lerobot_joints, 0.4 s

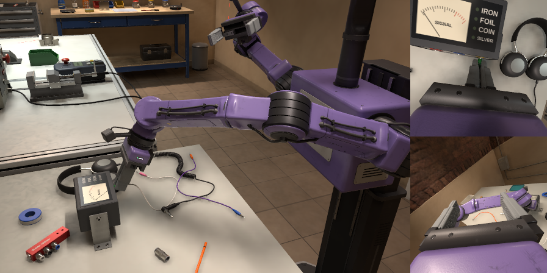R joints 143 72 88 136 88 36 48, 378 -62 447, 61 79 -7, 73 -60 -33, 94. L joints 113 -4 52 53 90 71 39, 686 -4 79, 44 4 -90, 10 -100 0, 6. Torso joints 667. Base. Camera 692 800 610, -25 -86 -45, -96 27 2
{"right_j1.pos": 143.3, "right_j2.pos": 72.0, "right_j3.pos": 88.4, "right_j4.pos": 135.6, "right_j5.pos": 88.2, "right_j6.pos": 36.4, "right_j7.pos": 48.0, "right_grip.pos": 100, "left_j1.pos": 112.8, "left_j2.pos": -4.2, "left_j3.pos": 52.3, "left_j4.pos": 53.3, "left_j5.pos": 90.5, "left_j6.pos": 70.9, "left_j7.pos": 38.7, "left_grip.pos": 7, "t1.pos": 667.0, "forward.pos": 0.0, "left.pos": 0.0, "turn_left.pos": 0.0}

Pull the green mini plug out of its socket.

{"right_j1.pos": 143.2, "right_j2.pos": 72.0, "right_j3.pos": 88.4, "right_j4.pos": 135.6, "right_j5.pos": 88.2, "right_j6.pos": 36.4, "right_j7.pos": 48.0, "right_grip.pos": 100, "left_j1.pos": 115.8, "left_j2.pos": -1.9, "left_j3.pos": 52.3, "left_j4.pos": 61.3, "left_j5.pos": 89.3, "left_j6.pos": 69.8, "left_j7.pos": 44.1, "left_grip.pos": 0, "t1.pos": 666.9, "forward.pos": 0.0, "left.pos": 0.0, "turn_left.pos": 0.0}
